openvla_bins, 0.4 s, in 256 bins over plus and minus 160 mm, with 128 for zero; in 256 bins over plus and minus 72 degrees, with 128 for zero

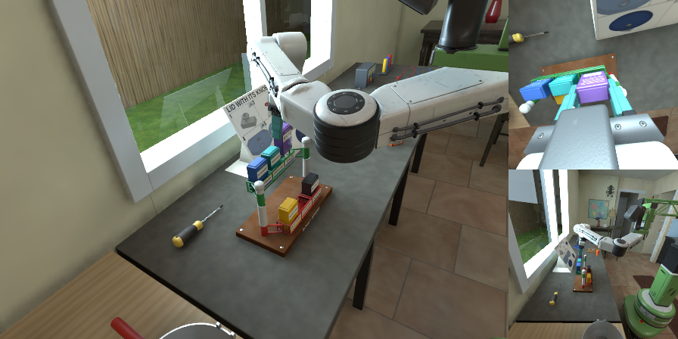R 81 -114 858, -1 79 61, 57 -50 66, 53. Base. Camera 622, -10 -83 -54

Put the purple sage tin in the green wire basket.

130 148 141 128 128 128 118 128 128 128
